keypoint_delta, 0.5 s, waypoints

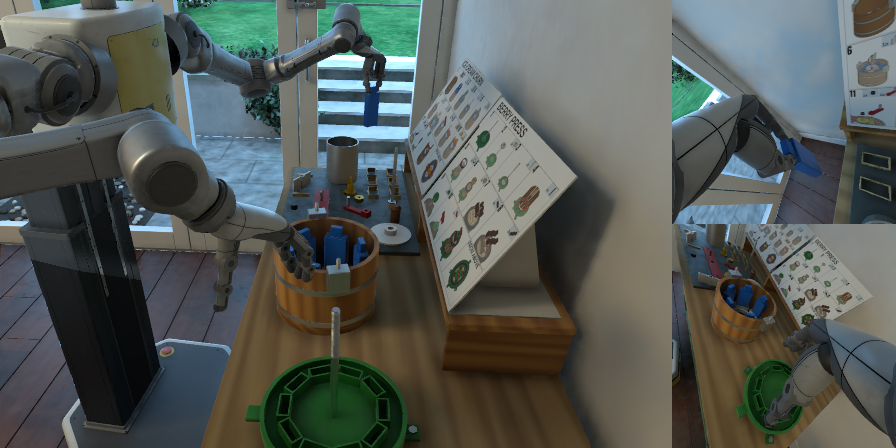R -100 406 544, 0 100 0, 78 0 63, 104, tips 9 -10 133, 25 112 135, 6 113 135, -11 113 131. L 125 393 1569, 0 100 1, -74 1 -68, 11, tips 15 -31 134, 17 -68 136, 7 -49 67, -11 -46 60. Base. Camera 1463, 1 50 87, 100 -2 0

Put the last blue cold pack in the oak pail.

R500500500500500500500500500t500500500i500500500m500500500r500500500 L485486351503499517497499481t504488497i501512497m500500500r500501501 B500500500
